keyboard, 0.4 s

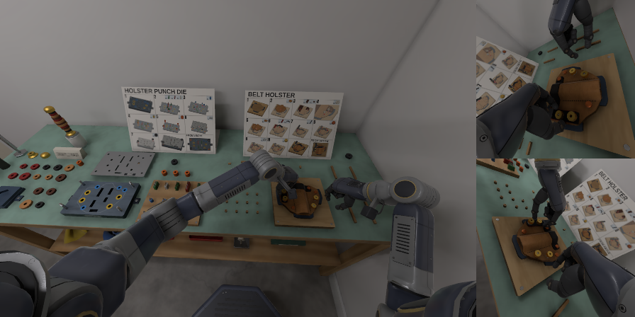R 336 572 304, -1 100 0, -54 0 84, 13, tips 15 27 124, 15 66 126, 7 43 74, -10 40 66, -22 39 59. L 177 593 367, 0 100 0, -86 0 -52, 15, tips 15 -26 124, 15 -68 125, 6 -44 74, -10 -40 66, -22 -39 60. Base. Head 3 48. Camera 641, 0 74 67, 100 0 0

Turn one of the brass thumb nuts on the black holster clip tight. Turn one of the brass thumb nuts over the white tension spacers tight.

R> a52 f11 w3 e6 L> x1
